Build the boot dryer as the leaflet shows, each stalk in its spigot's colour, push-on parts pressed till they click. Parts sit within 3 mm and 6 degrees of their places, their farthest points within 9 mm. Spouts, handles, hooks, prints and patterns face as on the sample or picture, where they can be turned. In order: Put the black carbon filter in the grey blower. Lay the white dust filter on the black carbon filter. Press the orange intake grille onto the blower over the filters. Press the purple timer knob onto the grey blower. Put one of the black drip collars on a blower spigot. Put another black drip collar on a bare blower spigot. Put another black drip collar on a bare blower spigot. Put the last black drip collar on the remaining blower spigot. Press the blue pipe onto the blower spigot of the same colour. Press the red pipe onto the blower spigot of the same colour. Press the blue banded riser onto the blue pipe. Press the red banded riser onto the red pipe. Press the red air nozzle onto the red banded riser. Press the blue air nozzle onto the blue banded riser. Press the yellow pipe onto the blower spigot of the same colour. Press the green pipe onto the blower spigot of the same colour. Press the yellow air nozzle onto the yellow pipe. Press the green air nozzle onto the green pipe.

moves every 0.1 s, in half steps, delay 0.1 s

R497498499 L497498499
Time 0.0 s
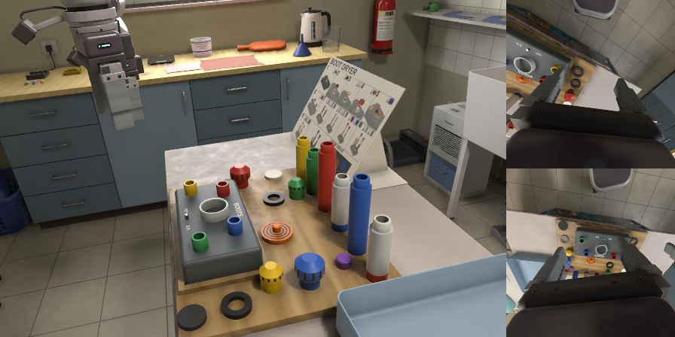C527 R442548394500600500447500585094e397441378 L424570460499600500447500585094e379459455

B504498495
B514492482
B527485466
B538478451
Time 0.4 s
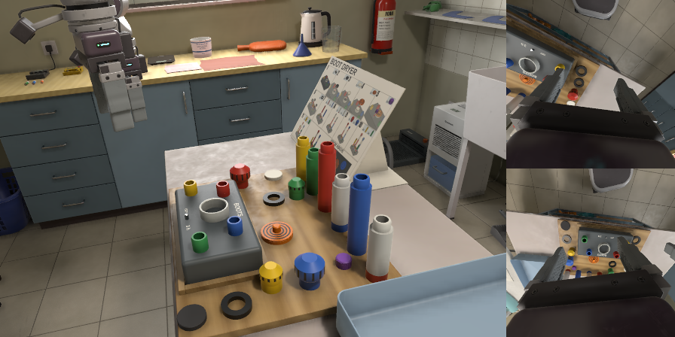C527 R444548391501600500450500587094e400441376 L429569458500600500450500587094e384459455

B545473442
B547471438
R501500497 B546472440
L492496498 B540475447
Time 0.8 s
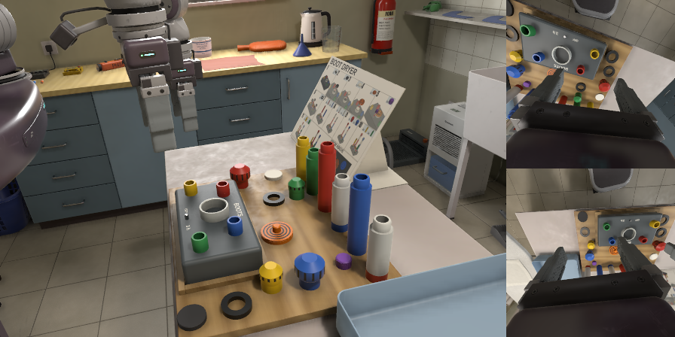C527 R464549375500600500464500593094e416441366 L459570443499600500464500593094e413459446

B531481459
B519489474
hold
hold
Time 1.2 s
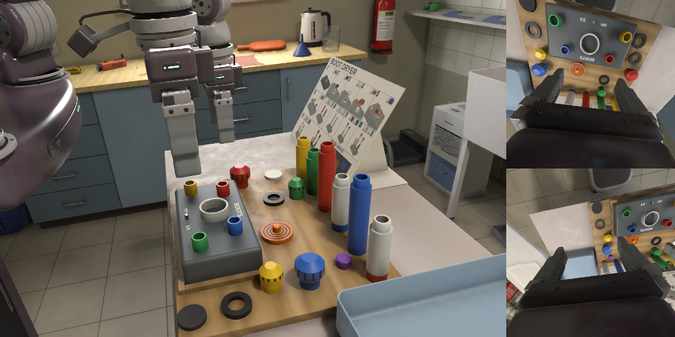C527 R476549357500600501477499597094e426441357 L480570425499600501477499597094e434459436

hold
hold
hold
hold
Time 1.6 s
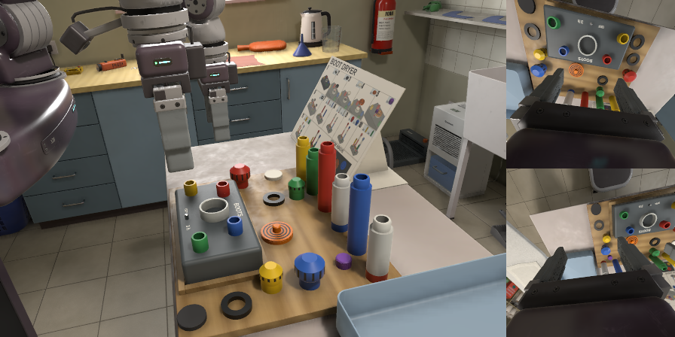C527 R474548359500600500476500597094e427441357 L478569427500600500477500597094e434459436

hold
hold
hold
hold
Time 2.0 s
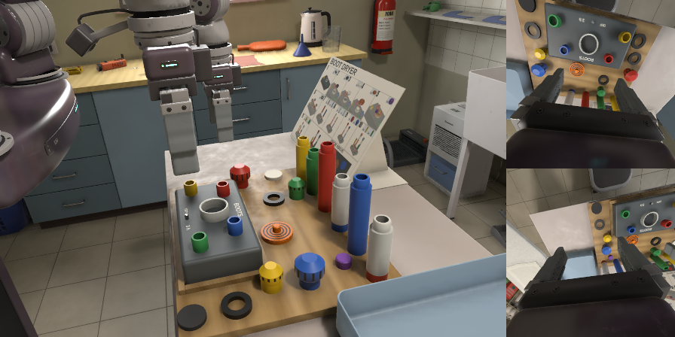C527 R475548358500600500476500597094e427441357 L479570427499600500477500597094e435459436

R498500501 L498500501
R500512500e503512501 L500512500e500512500
R500526500e500528500 L500526500e500528500
R498540501e500540500 L498540501e500540500
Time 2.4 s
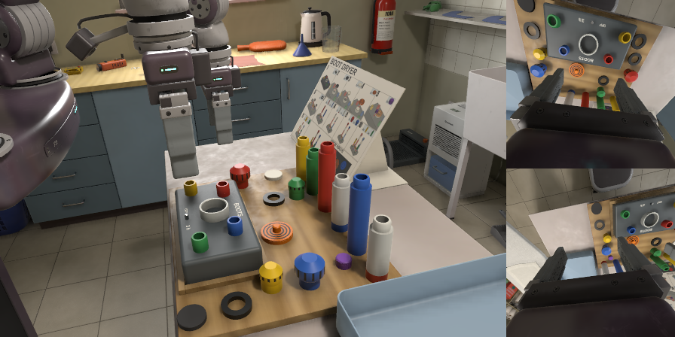C527 R475551358500600500476500597094e427442357 L479572427499600500477500597094e435460436

R497548502e504544500 L497548502e504546500
R497548502e507544501 L497548502e504546500
R498542501e503542501 L498542501e502542499
R497538499e500540500 L498538501e500540500
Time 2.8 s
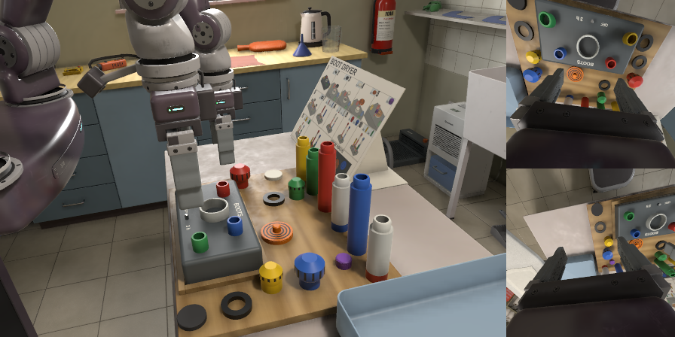C527 R475561359500600500476500597094e429452357 L479583427499600500477500597094e436470436

R496536500e497538499 L497536499e498540501
R497530502e494538501 L497530499e496536500
R497518502e490530499 L498518501e494526501
hold
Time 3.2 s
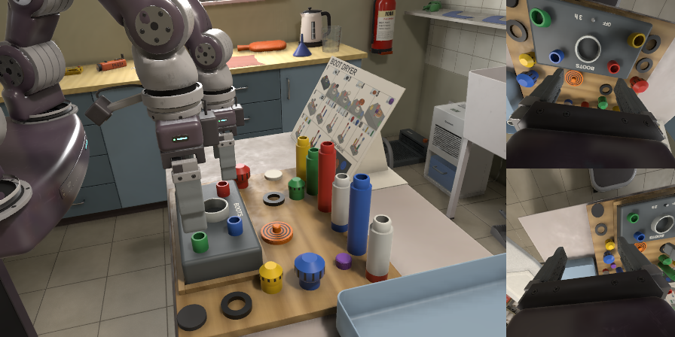C527 R475568358500600500476500597094e428460357 L479590427499600500477500597094e435479436

R498498501
hold
hold
hold
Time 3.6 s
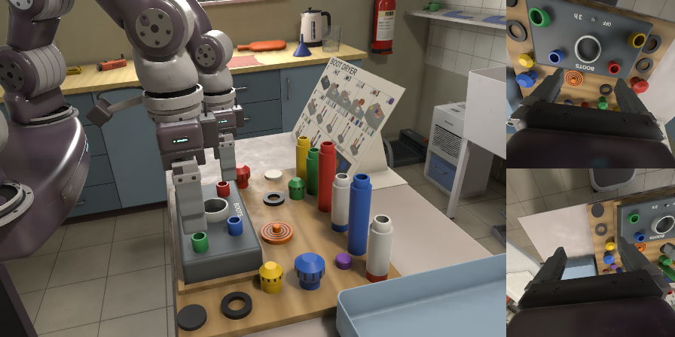C527 R475569359500600500476500597094e427462357 L479590427499600500477500597094e435480436

R493522504500498500469 L488494520
R486546508 L481488543500498500500
R481568511500498500500 L475484565500496500500
R480584514500496500500 L472480580500496500500
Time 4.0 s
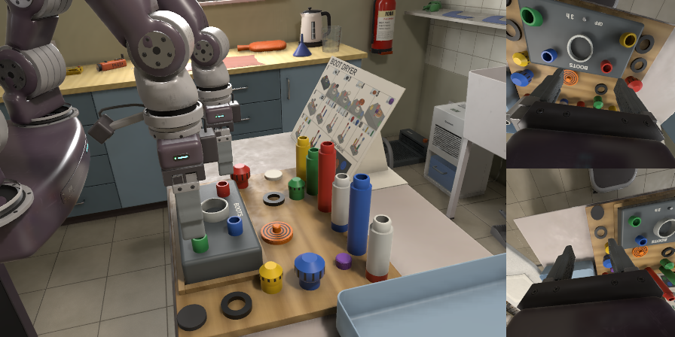C527 R474576359500600500475500597063e430463357 L477589433499600500476500597094e433478439

R478594515501494497500 L468478587500496500500
R477594513501494497500 L467478588500496500500
R477594513 L465478589503496501500
R477594513499496498500 L465478589503496501500
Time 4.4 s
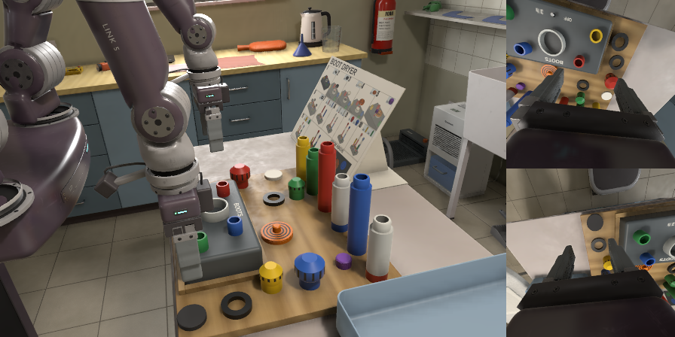C527 R470597362500600500472500596063e445473359 L470584451500600499473501596094e427473449

R479592512499494498500 L466480586501496502500
R481588511 L468480582501496502500
R486570508501498497500e554566515 L476484567e487496519
R493550504 L482488545503498501500
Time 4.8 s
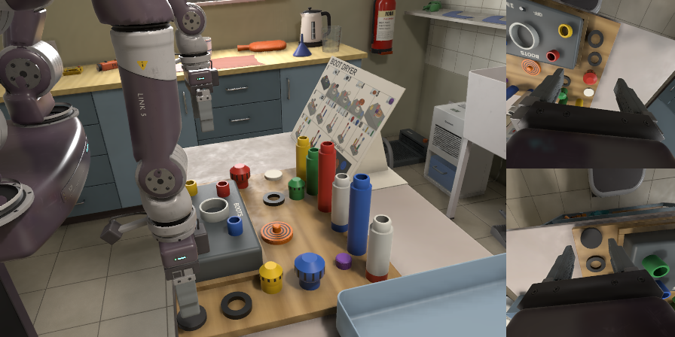C527 R466617365500600500469500595063e460489364 L464580469500600499470501595094e421470457

R496526500 L489492522
L495496507
hold
hold
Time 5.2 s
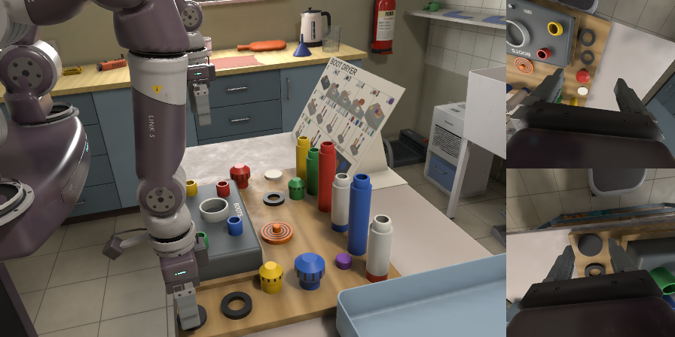C527 R465622365501600500469500595063e465496365 L462579474499600499469500595094e419469459

hold
hold
R502508499500498500500
R504518500
R503520501
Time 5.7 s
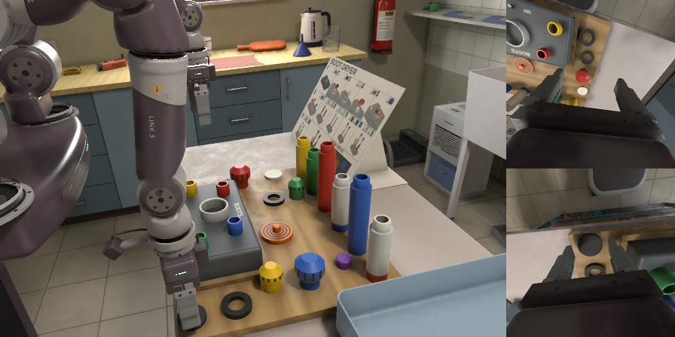C527 R466623365501600500468500595063e466496365 L462579474499600500469500595094e419469459

R500516500
R499508498
hold
hold
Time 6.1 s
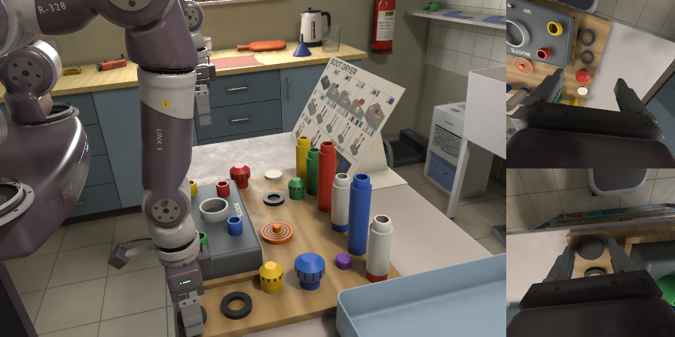C527 R466627365501600500468500595063e468500365 L462579474499600500469500595094e419469459

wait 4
R497498499
hold
hold
R498498501
R498498501500500500481
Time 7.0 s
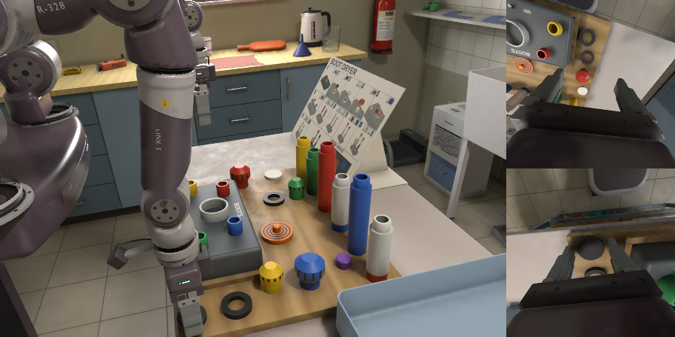C527 R466627365501600500468500595063e468500365 L462579474499600500469500595094e419469459

hold
hold
hold
R497488499
R498466501
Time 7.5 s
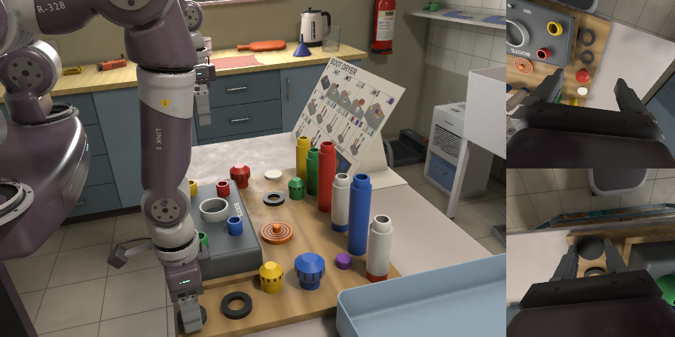C527 R466626365501600500468500595048e468500365 L462579474499600500469500595094e419469459

R500444512
R500428528501498502500
R503420542499496503500
R504422553498496501500
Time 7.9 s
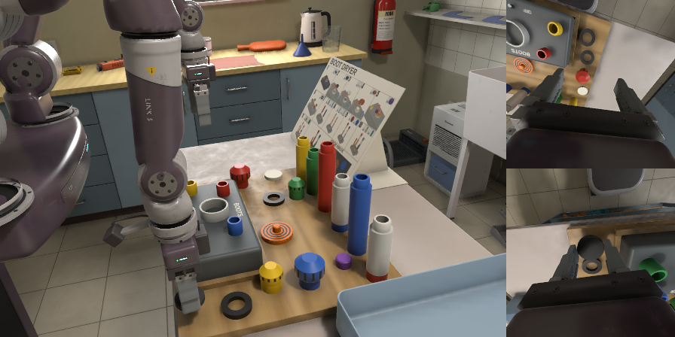C527 R466615368501600500467500595048e461489367 L462579474499600500469500595094e419469459

R503434567500496500500
R504452580501494502500
R504468589501494502500
R507484595503496501500
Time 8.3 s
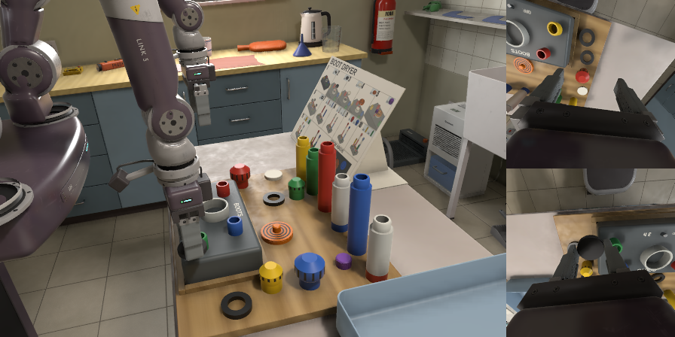C527 R467601382500600499464501593048e449477375 L462579474499600500469500595094e419469459

R508494596503496501500
R507498597502496499500
R507500597502496499500
R507500595503496501500
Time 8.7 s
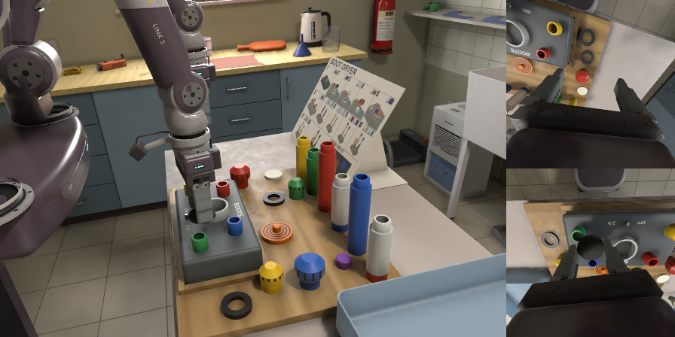C527 R469599403500600499461501592048e446479386 L462579474499600500469500595094e419469459

R507506577503496501500
R504516553
R501518530502498499500
hold
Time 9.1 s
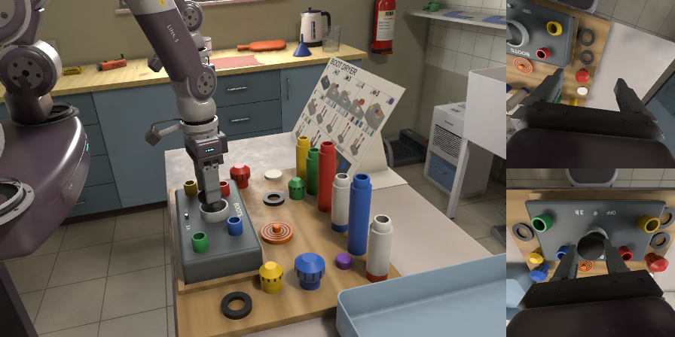C527 R471601420500600500459500591048e446484395 L462579474499600500469500595094e419469459

hold
R499498498
hold
R501506497
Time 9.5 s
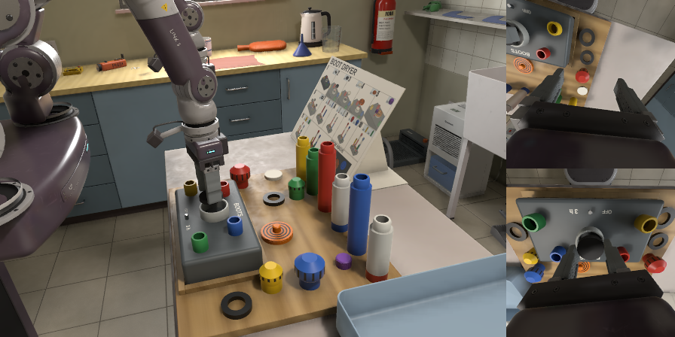C527 R471602421500600500458500591048e446485396 L462579474499600500469500595094e419469459

R503518496
R503524496
R501522497
R499512498
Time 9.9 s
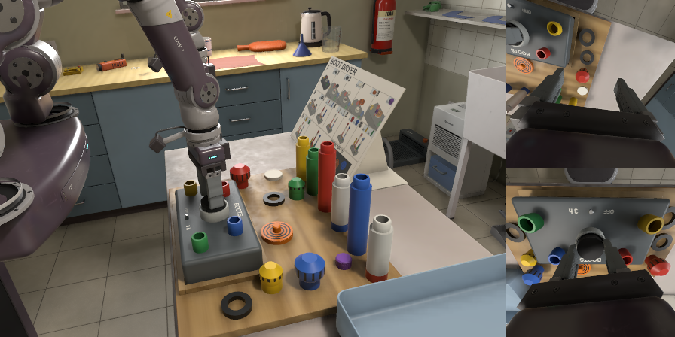C527 R472605421500600500458500591048e448487398 L462579474499600500469500595094e419469459

R497504499
hold
hold
hold
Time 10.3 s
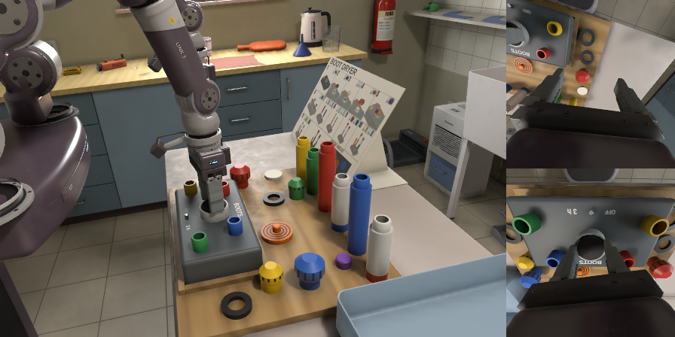C527 R472607421500600500458500591048e448489398 L462579474499600500469500595094e419469459

R499498498500500500514 L499498498500500500469
hold
hold
hold
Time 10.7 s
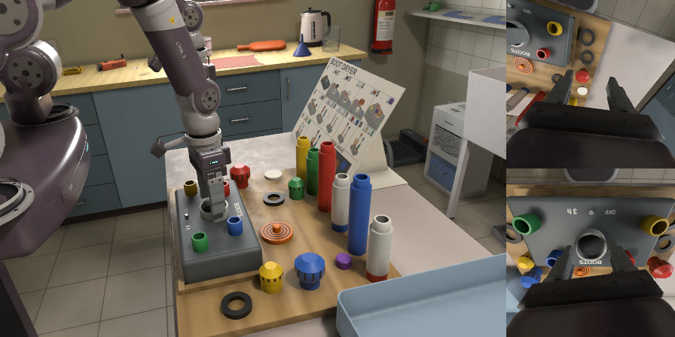C527 R472607421500600500458500591062e448489398 L462579474499600500469500595063e419469459

R500488496 L507506501
R500468496 L523520503500502500500
R504456479500504500500 L539536508500506500500
R513456454500508500500 L554550515501508497500
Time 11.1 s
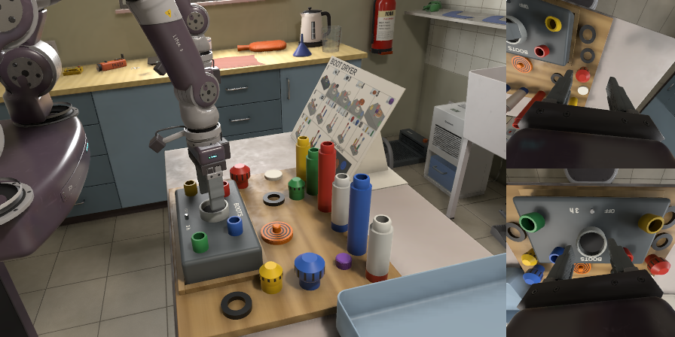C527 R472603420500600500459500591062e447486397 L465583475499600500470500596063e422471460

R519464432500510500500 L563558517501508497500
R522470417500512500500 L567562517502508499500
R524474408498514501500 L567562517502510499500
R527478405498516501500 L567562517501510497500
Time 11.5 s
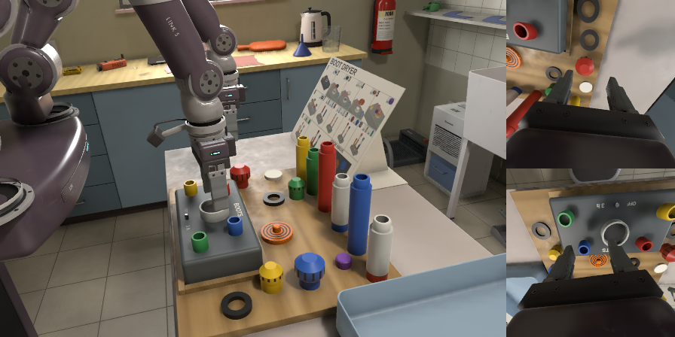C527 R476596407501600501465499594062e447479386 L478594479499600500476500597063e436483465

R527480405498516501500 L565562518501508497500
R524480404498514501500 L565564518501508497500
R525480406499514498500 L563564517501508497500
R526482407499514498500 L560564517501508497500
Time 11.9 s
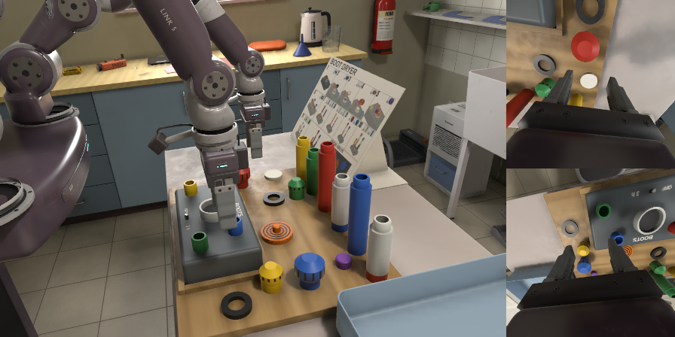C527 R483591384500600501477499597062e448475373 L494610484499600499483500599063e448499468

R521484419497512499500 L549558514501508497500
R516486438497510499500 L530548508
R509492463497506499500 L514530504
R503496485
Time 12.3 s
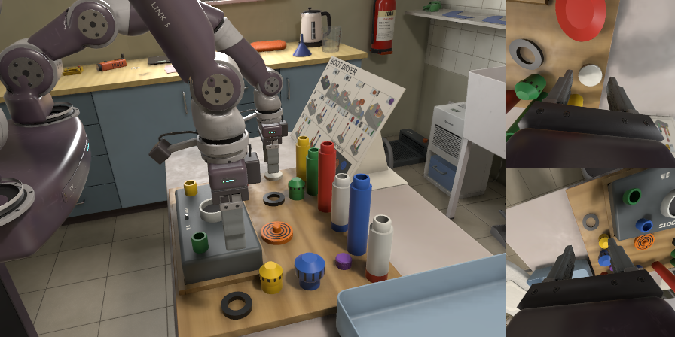C527 R487588369501600501486499599062e449473363 L503622486499600499487500599063e455516471

L500500500
hold
R497500499
hold
hold
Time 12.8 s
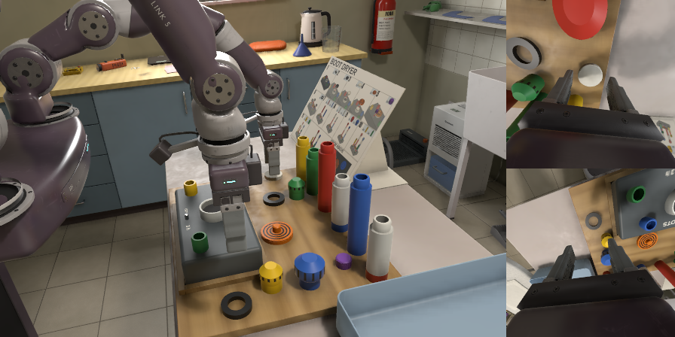C527 R488588368501600500486500599062e449473362 L504623486500600500487500599063e456517471

L497496499
hold
hold
R497500499 L497498499
hold
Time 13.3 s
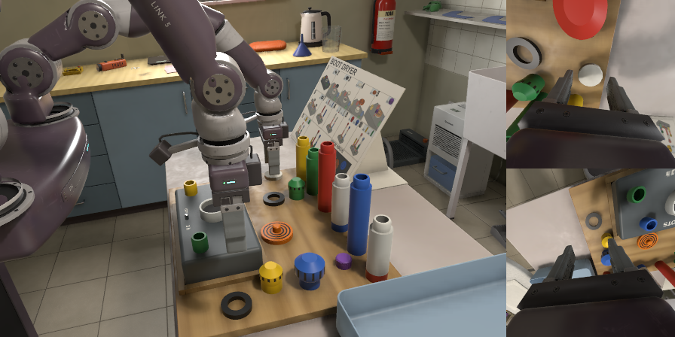C527 R487588368501600500486500599062e449473362 L504623486500600500487500599063e456517471

L497500499
L499510498500502500500
L499520498
L499520498
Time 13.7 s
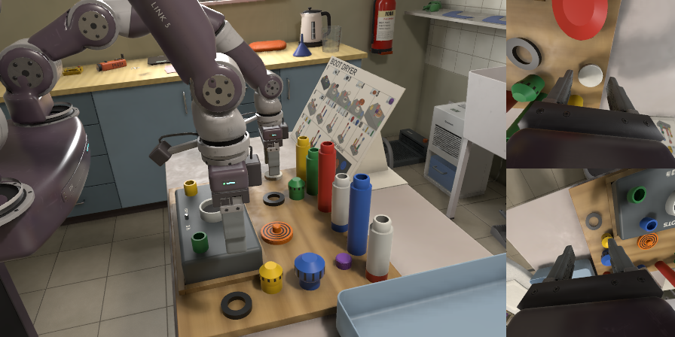C527 R487588368501600500486500599062e449473362 L504623486500600500487500599063e456518471

L497516499
L498508501500500500500
hold
hold
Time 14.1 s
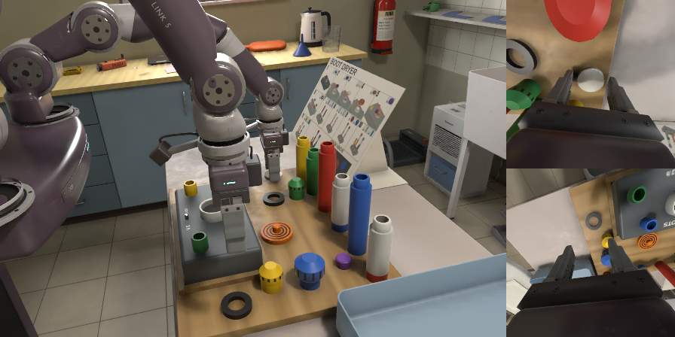C527 R487588368501600500486500599062e449473362 L504628486500600500488500599063e457521471

hold
L499498498500500500481
hold
L497498499
hold
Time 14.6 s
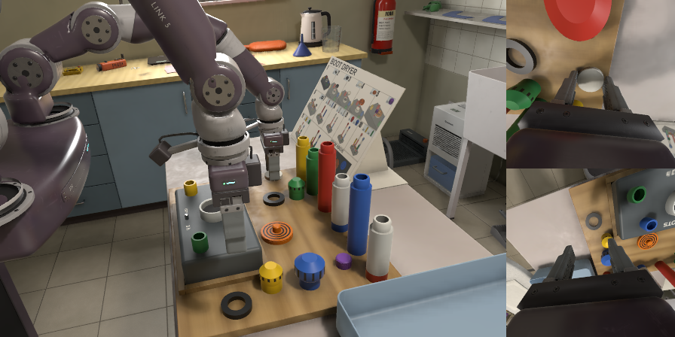C527 R487588368501600500486500599062e449473362 L504628486499600500488500599048e457522471

L496486497
L496462493
L488444475
L475440448500502500500
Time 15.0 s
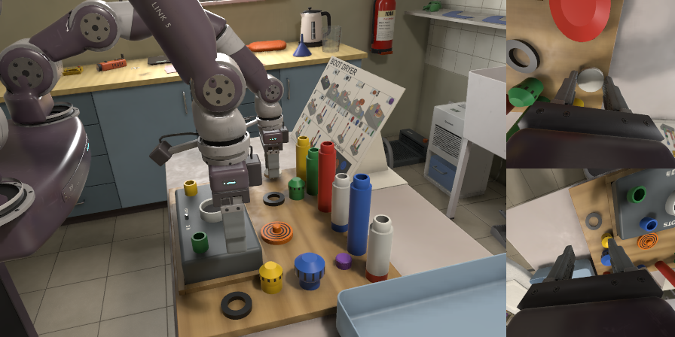C527 R487588368501600500486500599062e449473362 L504624485500600500488500599048e456518470

L465442426
L460446412499504503500
L459452406
L456456405498504501500
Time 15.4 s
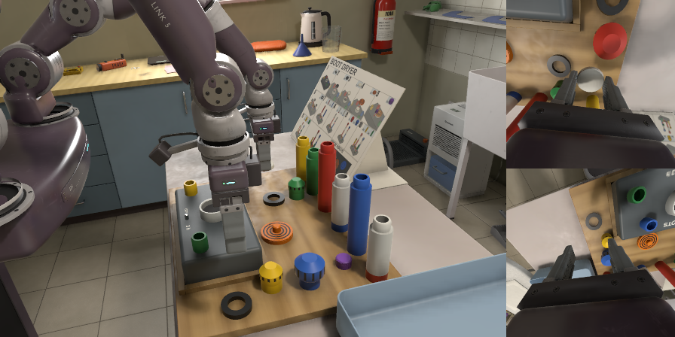C527 R487588368500600500486500599062e449473362 L497612471500600500490500599048e451502461

L454460406498504501500
L453466405498504501500
L450472404
L446480404498504501500
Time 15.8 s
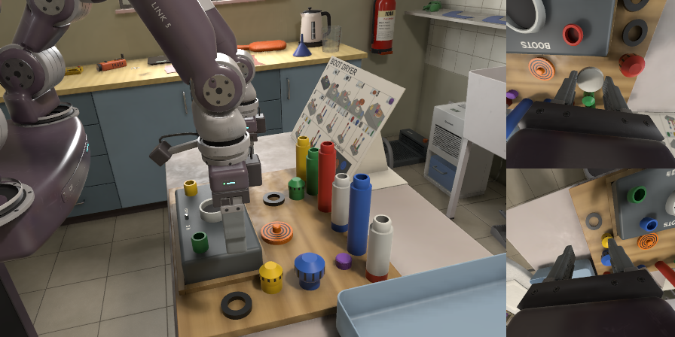C527 R487588368500600500486500599062e449473362 L488603450500600500492500600048e445491449

L442490406
L442496406498504501500
L449502418
L460510442
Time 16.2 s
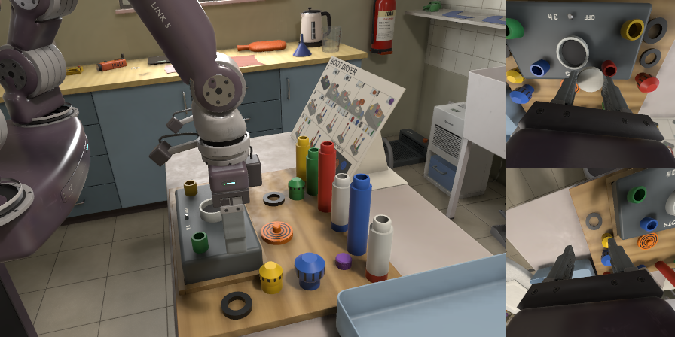C527 R487588368500600500486500599062e449473362 L477601429500600501495499600048e438485436

L477512467
L490508487
hold
hold
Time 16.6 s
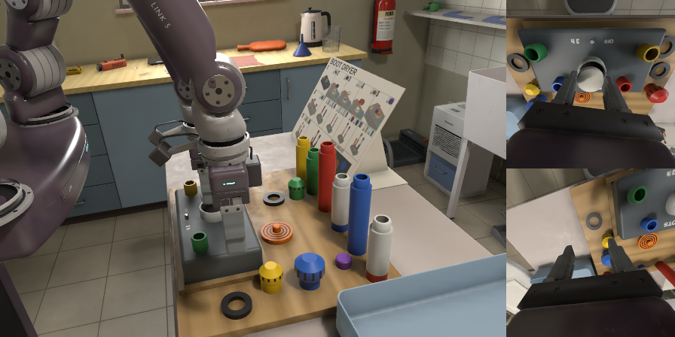C527 R487588368501600500486500599062e449473362 L471603421500600500495500600048e437485431

L497498502
L497506502
L496518505
L497524506
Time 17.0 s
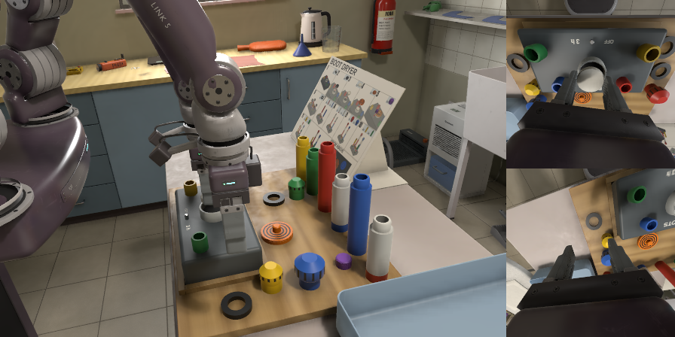C527 R487588368501600500486500599062e449473362 L471603421500600500495500600048e437486431

R498498501 L497522504
L498514501
hold
hold
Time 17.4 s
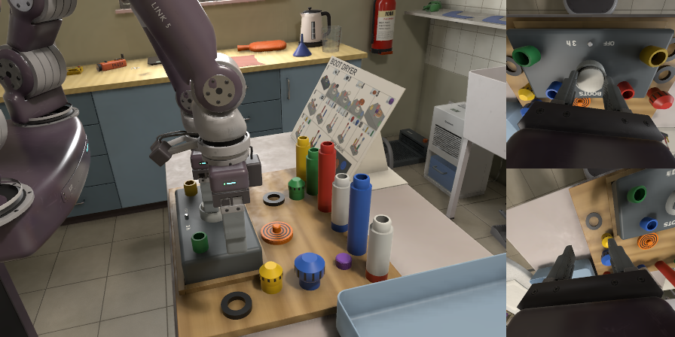C527 R488588368501600500486500599062e449473362 L471608422499600500495500600048e439489431

hold
L498498501500502500511
hold
L498500501500500500500
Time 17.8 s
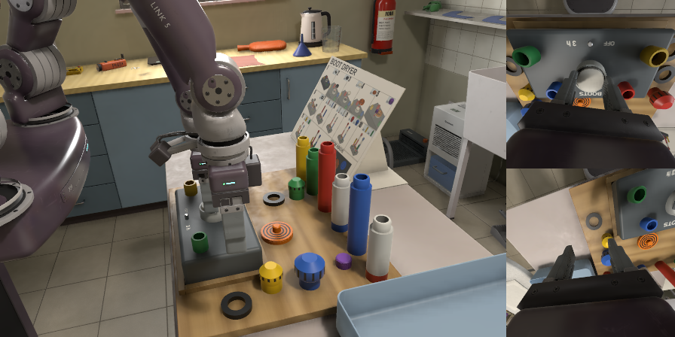C527 R487588368501600500486500599062e449473362 L471608422500600500496500600059e439489431

hold
L498488501
L503466501
L523464503500506500500
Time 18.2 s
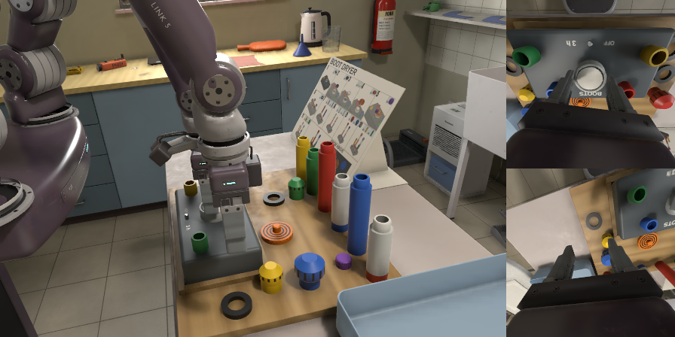C527 R487588368501600500486500599062e449473362 L471608422500600500496500600059e439489431

L551482506500512500500
L577504507500518500500
L594520504500522500500
L598534500500522500500
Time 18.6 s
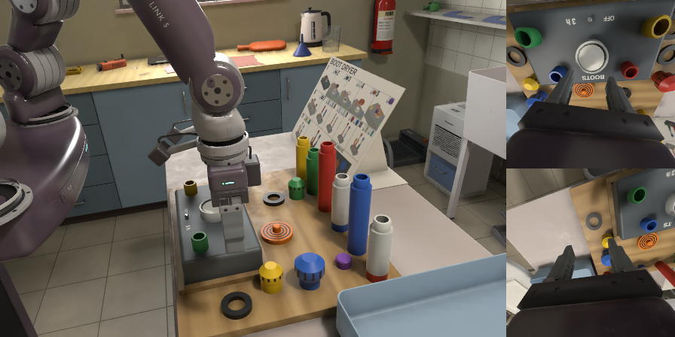C527 R487588368501600500486500599062e449473362 L482604423499600500505500600059e442490433

L591548495499522498500
L568554489501520497500
L536554491501514497500
L513538495
